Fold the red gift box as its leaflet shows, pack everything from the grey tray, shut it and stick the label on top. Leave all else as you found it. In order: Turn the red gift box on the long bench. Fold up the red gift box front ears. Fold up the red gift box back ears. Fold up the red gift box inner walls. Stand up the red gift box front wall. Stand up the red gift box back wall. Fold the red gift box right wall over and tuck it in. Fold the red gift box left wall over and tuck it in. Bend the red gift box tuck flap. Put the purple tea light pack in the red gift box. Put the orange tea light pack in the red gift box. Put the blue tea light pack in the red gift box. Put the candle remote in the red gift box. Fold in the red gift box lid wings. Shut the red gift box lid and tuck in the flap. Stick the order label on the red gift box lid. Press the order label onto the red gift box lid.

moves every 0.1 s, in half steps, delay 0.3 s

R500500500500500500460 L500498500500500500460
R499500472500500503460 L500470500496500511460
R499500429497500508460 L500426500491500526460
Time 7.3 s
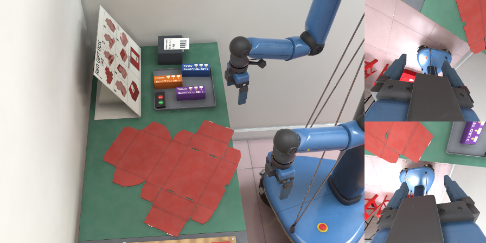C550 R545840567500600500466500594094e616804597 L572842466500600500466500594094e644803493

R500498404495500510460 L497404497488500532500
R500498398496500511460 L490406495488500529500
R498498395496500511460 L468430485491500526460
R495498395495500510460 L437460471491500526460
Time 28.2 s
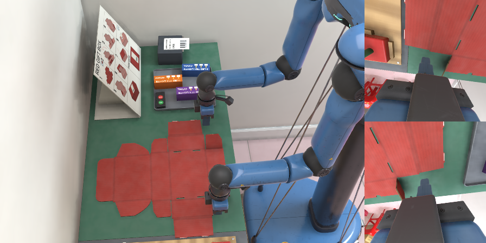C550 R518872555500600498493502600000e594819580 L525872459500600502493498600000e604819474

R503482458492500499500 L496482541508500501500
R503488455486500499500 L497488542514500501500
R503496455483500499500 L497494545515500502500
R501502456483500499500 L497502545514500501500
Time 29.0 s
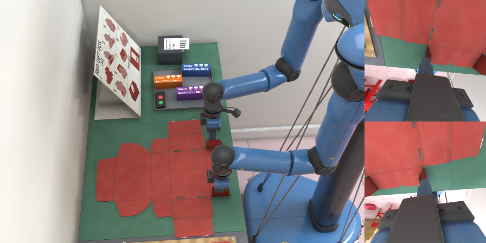C550 R522869533501599488493512599000e592818577 L526869480499599512493488599000e606819475

R501530480494500500500 L500528521
R501532486 L499530514
R502532493 L498532507
R501530499 L499532501
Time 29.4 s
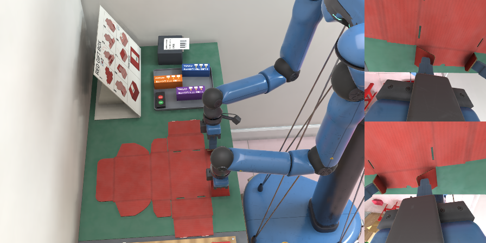C550 R523874526501598480493520598000e592818576 L526874487499598521493479598000e606819475

R500522500 L500524500
L501508499
R500472500504500502500 L501472499496500501500
R496440501507500502500 L499440499492500499500
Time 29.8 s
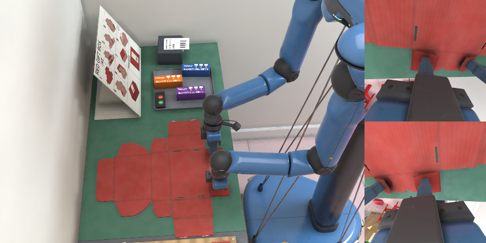C550 R523880525502598479493521598000e591818576 L525880489499598521493479598000e606819475

R480426502508500501500 L485426498492500499500
R460432503508500501500 L463432495493500498500
R432466507507500499500 L436466485493500498500
R407502516507500499500 L414500475493500498500
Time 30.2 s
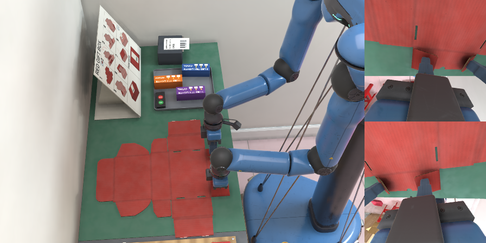C550 R522873525501598483493517598000e590818575 L525873488499598517493483598000e605819475

R403516535508500501500 L410516462493500498500
R412518554507500502500 L415518450493500501500
R420520566507500502500 L424520439493500501500
R424518570507500502500 L430520433493500501500
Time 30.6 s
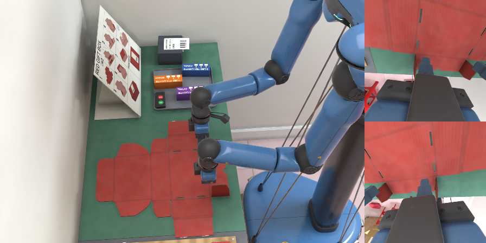C550 R506868528501599488493512599000e575814569 L510868484500599512493488599000e587816475

R424518570507500502500 L430520431493500501500
R422520572507500502500 L429522429493500501500
R424524570508500501500 L429524432492500499500
R428528564508500501500 L436528439492500499500
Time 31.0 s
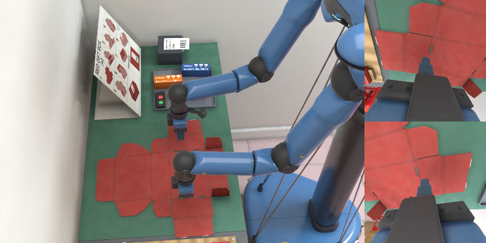C550 R488872542501600493493507600000e562808570 L493872470500600507493493600000e571811471

R452530542507500502500 L457532461493500501500
R477532523 L480532480
R495528510 L496528493497500503500
R501518501 L500518500
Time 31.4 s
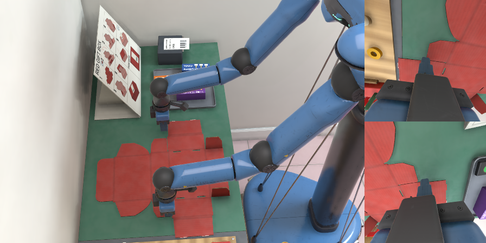C550 R473877555501600498493502600000e549801572 L480877458501600503493498600000e557803467

R501510499 L501510513
L499502523
L498502528
L497502530
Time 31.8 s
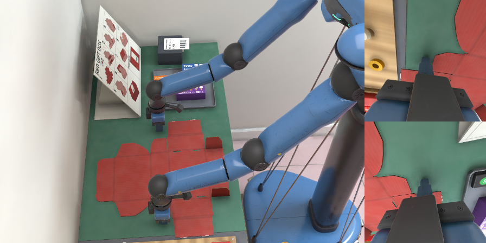C550 R470884558500600500493500600000e543796572 L477884455500600500493500600000e552798467

L497502530
L498502525
L497502518
L499502511
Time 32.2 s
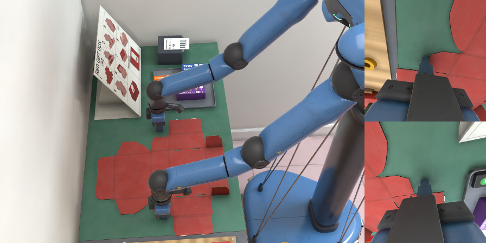C550 R470884558500600500493500600000e544796572 L477884460500600500493500600000e552799469

L500502500
L500502494
hold
hold
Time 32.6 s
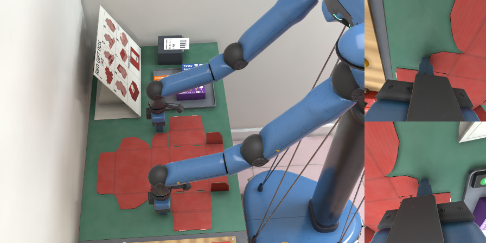C550 R470884558500600500493500600000e544796572 L477884464500600500493500600000e552799470

hold
R505502490500502500500 L499502499500502500500
R508502485500504500500 L499502501500504500500
R508502485 L498502504
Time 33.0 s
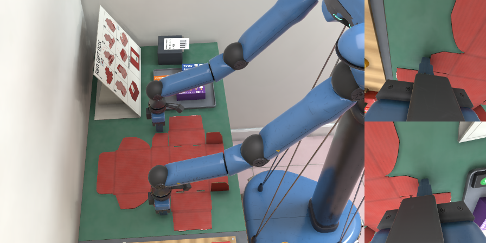C550 R470884558500600500493500600000e544796572 L477884464500600500493500600000e552799470

R504500489 L498500507
R502492493 L498490507
R500480494 L498480507
R502470490 L499470511
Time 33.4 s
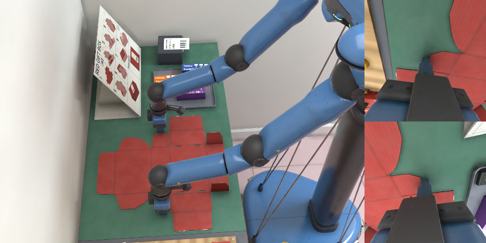C550 R472884556500600501495499600000e545797571 L477884464500600500495500600000e552799470

R501464486 L499464514
R503462479 L499462520
R503462473 L498462525
R504466465 L499466535
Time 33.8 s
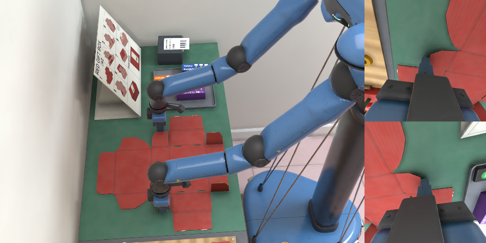C550 R471879555500600501495499600000e547799571 L477879465500600499495501600000e554800471

R501470459 L497470542503500500500
R503480452492500499500 L497480548508500501500
R503490449486500499500 L497490551516500500500
R502498451483500499500 L497500551518500500500
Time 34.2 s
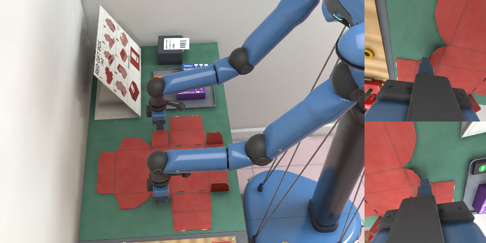C550 R472870549500600501495499600000e548800568 L476870472500600500495500600000e556802474

R500502452483498499500 L496504549517500501500
R501510456483500499500 L499510547515500502500
R502516460486500499500 L499518541514500501500
R503522468489500499500 L501526534513502499500
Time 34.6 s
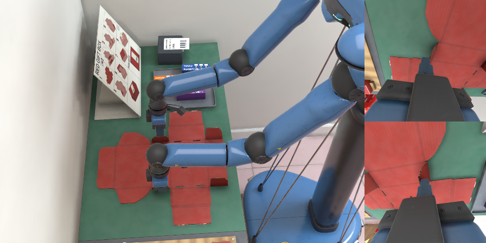C550 R472869538500599490495510599000e548799566 L475869482500599511494489599000e555802475

R500524476489500499500 L498528528510500502500
R500530482 L500536527506500500500
R498532489 L497538521
R498532494 L498532510
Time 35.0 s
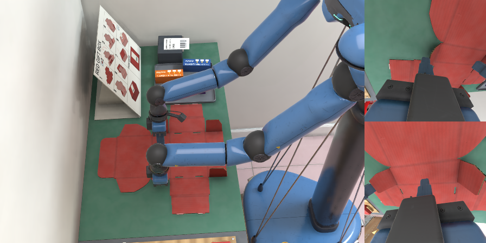C550 R473873531501598481495519598000e547798565 L475871488499598519495481598000e554801476

R500530497 L501534504
R500522500 L503536503
L496512501
R499474501504500502500 L497472500496500501500
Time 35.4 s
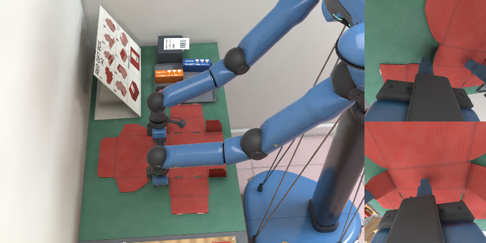C550 R473880528501598479495521598000e543794563 L476880492500598521495479598000e552799477

R504436502508500501500 L504436499493500501500
R520418501 L520416498493500501500
R539420505504500499540 L540418497494500500540
R565452525504500499540 L566452481496500498540
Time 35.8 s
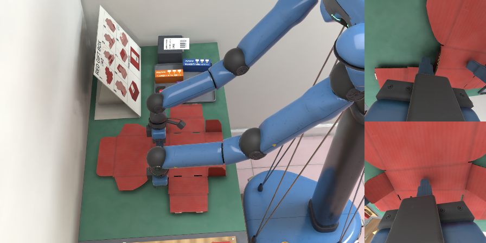C550 R473875529501598482495518598000e546797563 L475875492499598518495482598000e554801477

R581488549503500500540 L585490460499500499540
R569512578503500500540 L574512429499500499540
R545522599504500499534 L554520407496500498534
R530526609504500499500 L540526395496500498500
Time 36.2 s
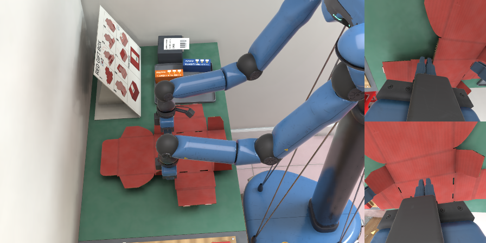C550 R485864534500599485495515599021e561808568 L488865487499599515495484599020e569810476

R526528611504500499500 L536530393496500498500
R524534602504500499500 L533534399496500498500
R520542589504500499500 L529540413496500498500
R515548556 L520548445
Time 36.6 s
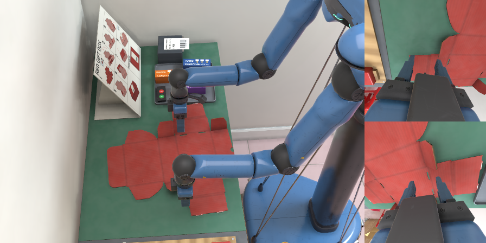C550 R493869554500599487495513599055e570812575 L497869469499599514495486599054e576813471

R507550523503500500500 L510550478496500501500
R500538506 L500538494
R499524501 L499524499
R500510500 L499510501
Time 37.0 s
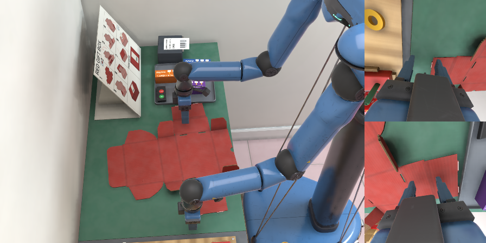C550 R496878570501599489495511599055e575815581 L502878453500599512495488599054e579814467

R500506500
hold
L500502500
R500506500 L501500504500498500460
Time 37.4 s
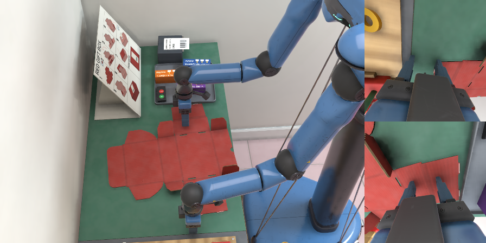C550 R496882570500600490495510599055e575815581 L502883453499599510495490599054e579814467

L507486517499496499460
L512472535496494498460
L520478549492492499460
L525494561492492499464
L526504565493492498500
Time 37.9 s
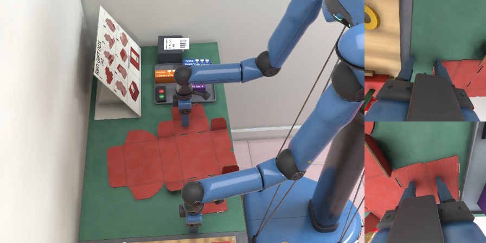C550 R496882570501600490495510599055e575815581 L503881455500600509493491599043e582815469

L523506559493492498500
L516510545494494500500
L510518529497496500500
L502520514499498499500
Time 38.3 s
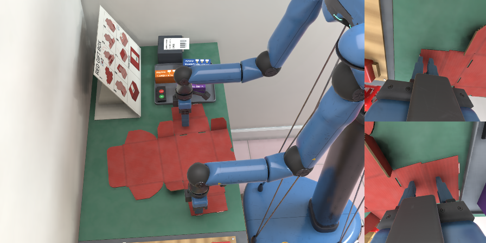C550 R496882570500600490495510599054e575815581 L508879467500600503488497599015e588816473

L500518503
R499506496 L493510495
R498506491 L489506491500502500500
R495506483499502499500 L483506483500504500500
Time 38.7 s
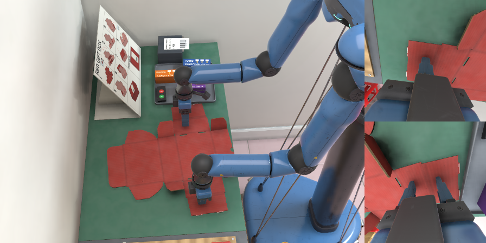C550 R496882570500600490495510599055e575815581 L511883474500600500484500599000e590817475

R494506476499504499500 L476506476
R495506473497504500500 L475506474500504500500
R495506473497504500500 L476506473
R495508473 L476506473500504500500
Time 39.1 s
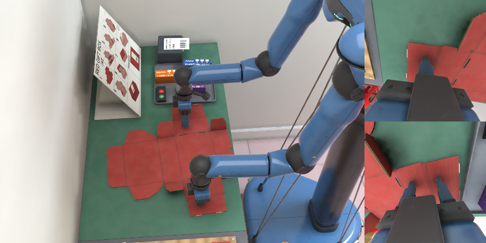C550 R496882568500600491497509600055e574814580 L508883472500600500486500599000e587816474

R493506474497502500500 L477506475
R493508474497504500500 L476506476500504500500
R494506476 L476506476
R496506474496504498500 L475506474500504500500
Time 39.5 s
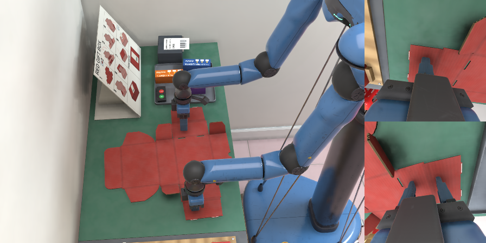C550 R495882564500600491499509600055e573814579 L504883467500600500488500599000e583815473

R495506473 L476506473500504500500
R493508474497504500500 L475506474500504500500
R493508474 L476506476
R494506478497502500500 L480506480500502500500
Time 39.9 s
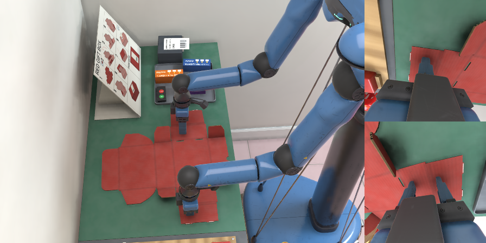C550 R494882559500600491502509600055e572813577 L500883462500600500491500600000e578813471

R495506483 L487506485
L492506491
hold
hold
